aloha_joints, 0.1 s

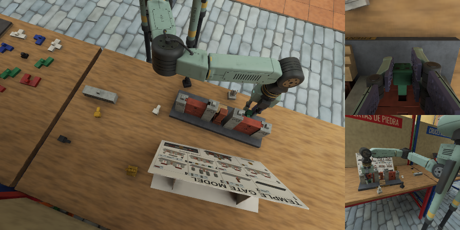R joints -20 101 -91 87 -83 91 -73, 491 508 79, 7 0 -100, 0 100 0, 23. Torso joints 616. Base. Camera 891 274 761, -36 -8 -93, -34 94 5
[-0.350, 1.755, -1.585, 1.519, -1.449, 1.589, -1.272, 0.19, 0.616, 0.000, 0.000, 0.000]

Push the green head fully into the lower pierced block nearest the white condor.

[-0.348, 1.755, -1.585, 1.518, -1.450, 1.589, -1.278, 0.13, 0.616, 0.000, 0.000, 0.000]
